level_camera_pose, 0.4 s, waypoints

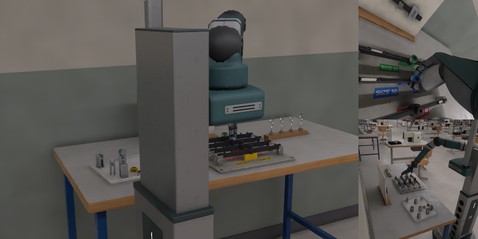R 223 516 1845, 0 100 -3, 17 3 98, 20, tips 15 29 124, 21 63 125, 4 63 125. Base. Camera 593, 0 23 97, 100 1 0
R556629711500600497517503598020t500500500i500500500m500500500 B500500500

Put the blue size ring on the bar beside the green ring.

R556629711501600497517503598033t500492500i500508500m500508500
